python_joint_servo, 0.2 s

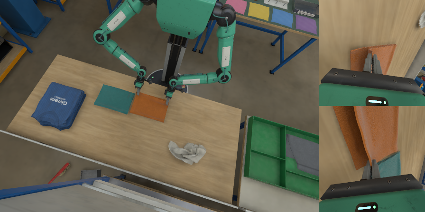R joints 44 42 -106 104 0 -60 11, 460 -194 850, 56 1 -83, 83 1 56, 3. L joints 26 26 -82 97 -5 -71 172, 465 67 850, 57 1 -82, 82 -3 56, 3. Torso joints 890. Base. Camera 1034 64 2123, -38 -4 -93, -28 96 8
right.servo_j([0.777, 0.729, -1.848, 1.810, -0.005, -1.055, 0.200])
right.gripper.move(0.003)
left.servo_j([0.459, 0.451, -1.427, 1.694, -0.086, -1.238, 3.010])
left.gripper.move(0.003)
torso.move(0.890)
base.move(0.000, 0.000, 0.000)

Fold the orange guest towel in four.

right.servo_j([0.760, 0.723, -1.849, 1.797, -0.036, -1.053, 0.218])
right.gripper.move(0.000)
left.servo_j([0.412, 0.448, -1.393, 1.693, -0.124, -1.228, 2.972])
left.gripper.move(0.006)
